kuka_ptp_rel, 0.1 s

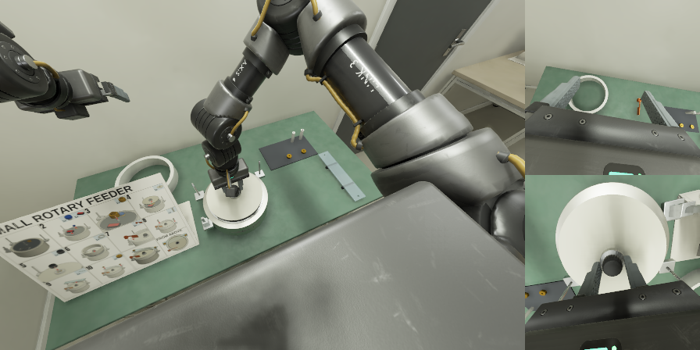R joints 111 -2 -131 113 -44 5 -163, 426 -54 947, 0 0 -100, -4 100 0, 41. L joints 137 24 -124 120 -57 -17 -1, 603 180 1233, 74 -4 -67, -5 -100 0, 110. Torso joints 792. Base. Camera 115 -28 1476, 51 -22 -83, -40 -92 0

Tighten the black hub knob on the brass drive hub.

R: PTP_REL {A1 0.03, A2 0.05, A3 0.05, A4 0.06, A5 -0.01, A6 0.00, A7 -0.10}
